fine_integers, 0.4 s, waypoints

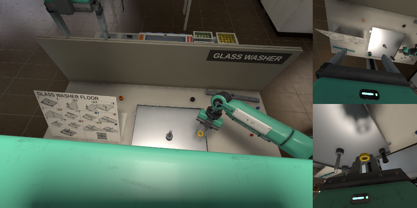R 378 -205 133, -44 23 -87, -46 -89 0, 29. L 505 248 584, 0 0 -100, 0 -100 0, 110. Base. Head 4 60. Camera 122 5 852, 50 4 -87, 8 -100 0
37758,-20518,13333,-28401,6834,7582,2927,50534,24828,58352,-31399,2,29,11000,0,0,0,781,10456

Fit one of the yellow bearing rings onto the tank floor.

40606,-5618,16564,-29450,3749,7867,0,50565,24982,58310,-31409,1,33,11000,2,-7,-2,781,10456
